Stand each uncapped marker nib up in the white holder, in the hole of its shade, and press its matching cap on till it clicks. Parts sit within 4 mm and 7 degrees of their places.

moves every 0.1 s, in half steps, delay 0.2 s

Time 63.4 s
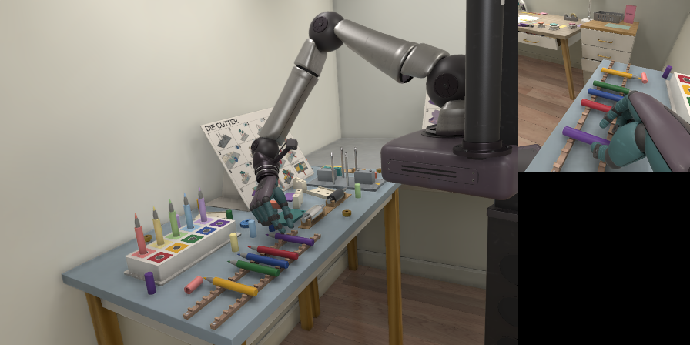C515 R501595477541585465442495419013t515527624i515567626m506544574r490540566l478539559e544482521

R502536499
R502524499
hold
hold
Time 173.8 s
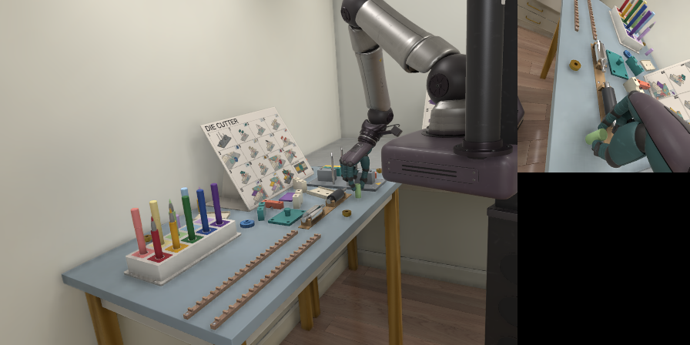C515 R563597549499600500408499460006t515531624i516560626m506543574r490541566l478539559e567468528

Rt501511497i502489496m500500497r500500497l501501497
hold
R502488499t501512496i502489496m500500497r500500497
R502468499m500500497r500500497l500500498
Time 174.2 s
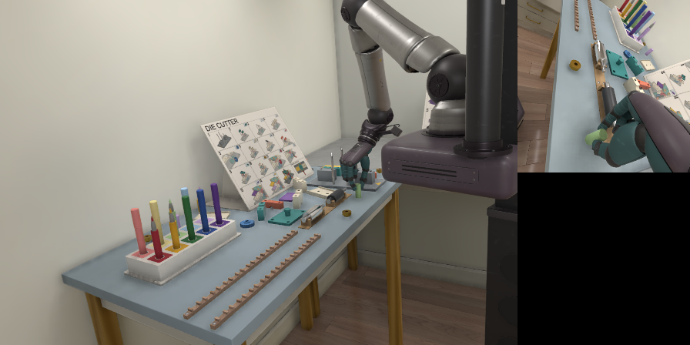C515 R563597549499600500408499460005t515531624i516558625m506544572r490541564l479540557e567468528

R502436499t502512497m500500497l500500498e496458461
R500406497m500500497r500500497l500500498
R487386492m500500497l500501498
R467380482
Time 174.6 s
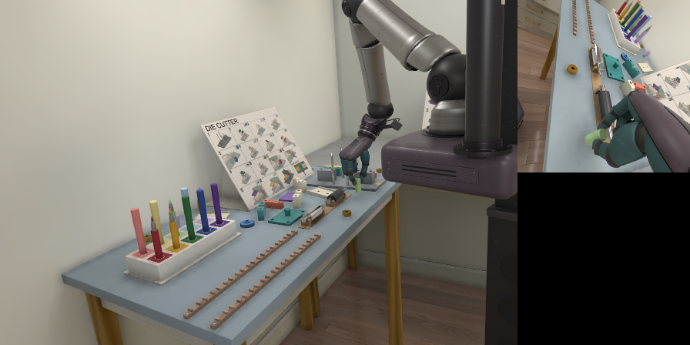C515 R563591549499600500408499460004t515532624i516558625m507544569r490540561l479540555e567465525

R439396467499500498500m500500497r500501497l500501498
R412420453e489444407
R392446442e484458416
R382460439m500501498r500501499l500501499e482468424
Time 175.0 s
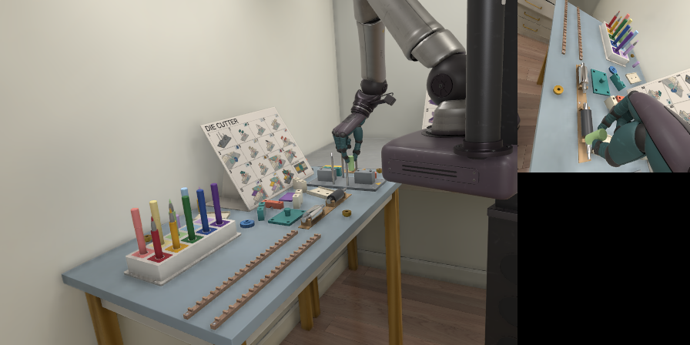C515 R556572546500600500408500460004t515532624i516558625m507544565r490541558l478541552e568452511

R380466436e487472431
R380466436e489478437
R380468436e490482441
R380470436e489486447
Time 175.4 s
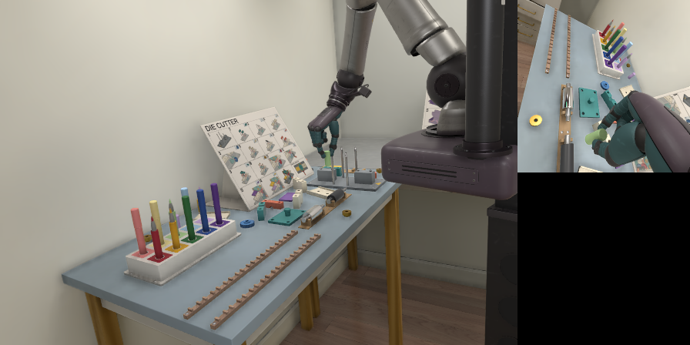C515 R536565536500600500408500460005t515532624i516558625m507545563r490542556l478542551e565445497

R378472437501502502500e486490453
R378474437e482496458
R378476437e478500462
R378476437e473506465
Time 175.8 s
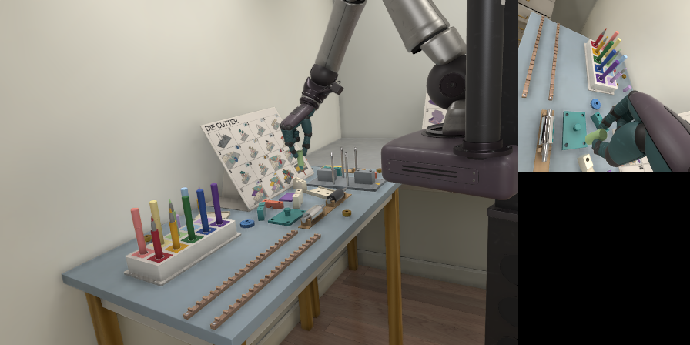C515 R515560526500600500408500461005t515532624i516558625m507545563r490542556l478542551e563443488

R379480434e468510469
R379482434e465514471
R379486434e459518473
R377486435e453522472
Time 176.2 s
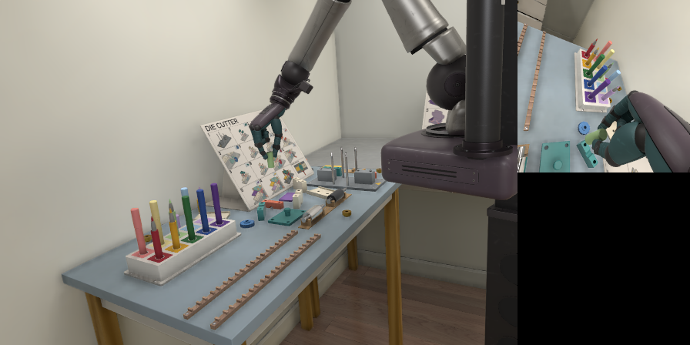C515 R493556515500600500408500461005t515532624i516558625m507545563r490542556l478542551e559443481

R378488437e449528473
R377490435e446532472
R377494435e443538472
R377494435e439544470
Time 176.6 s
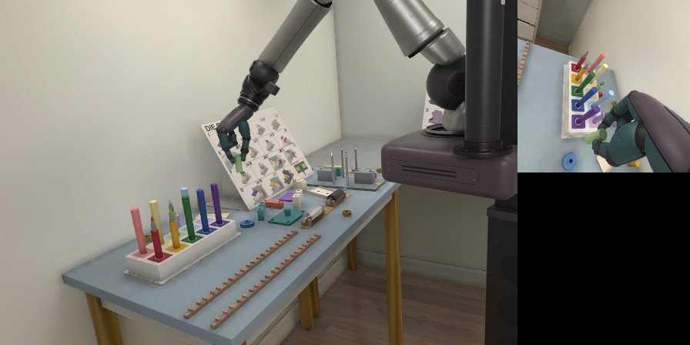C515 R472554505500600500408501461005t515532624i516558625m507545563r490542556l478542551e551447477

R377494435e438550468
R380494436500502503500e437556467
R384502438e436562469
R396512444e437566474
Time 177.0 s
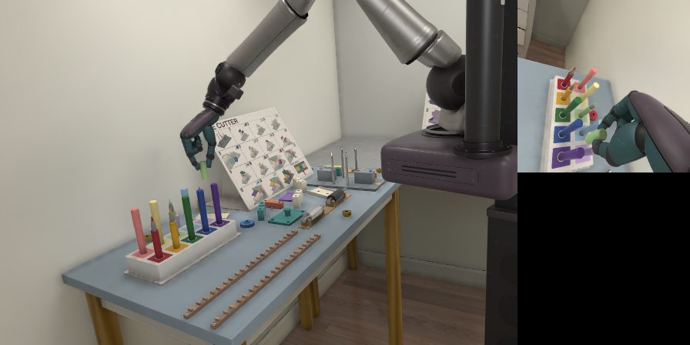C515 R450554494500600500408501461005t515532624i516558625m507545563r490542556l478542551e541454472

R420526457
R454538474
R483536490
R499524498
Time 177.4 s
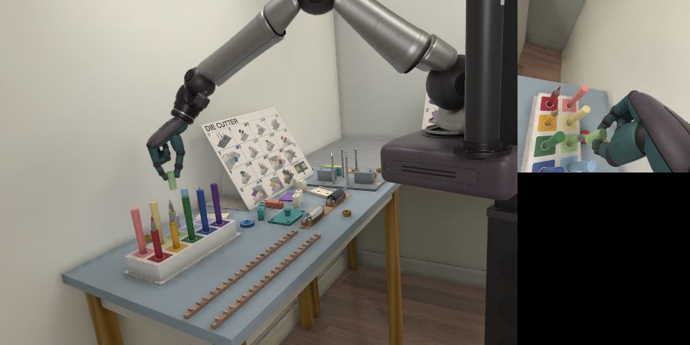C515 R433557485500600500408500462005t515532624i516558625m507545563r490542556l478542551e530464467

hold
hold
R503498500
hold
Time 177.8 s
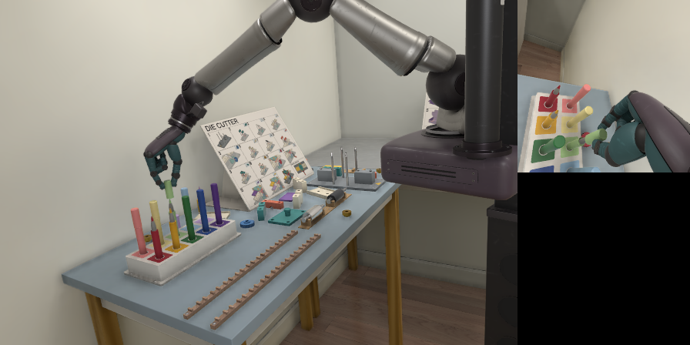C515 R431561485500600500408500462005t515532624i516558625m507545563r490542556l478542551e528468467

hold
hold
R503496500
R506496501
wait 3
R502502499t502515495i502486495r500501500
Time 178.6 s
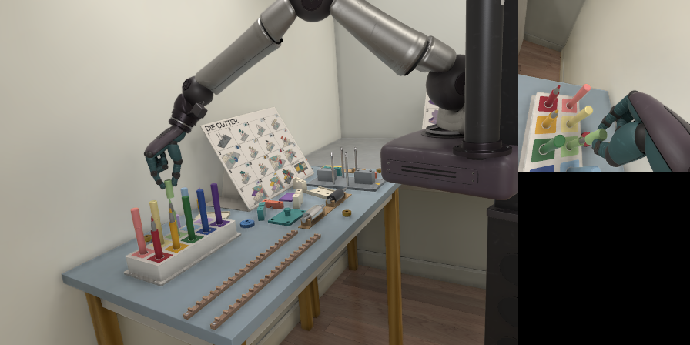C515 R432561485499600500408499462005t515532624i516558625m507545563r490542556l478542551e528467468

R499508498501500502500t503523491i504478491m500500501
R499522498t503528489i505474488
R502536499i505473488m499500500
R504542499i505473487m500500499
R504542499
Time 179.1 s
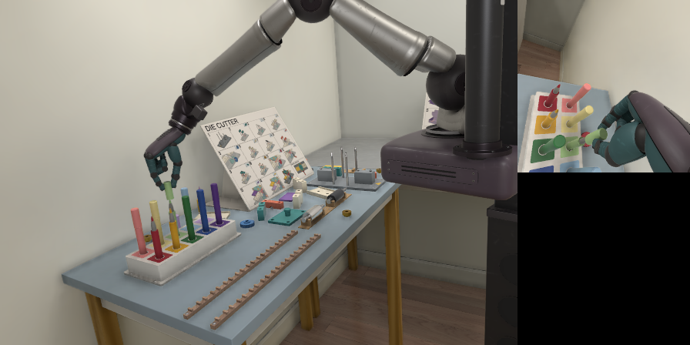C515 R431562485499600501408499462004t515533624i516558625m507545564r490543556l478542551e527468468

R503532500
R502524499
R502514499
R504510499
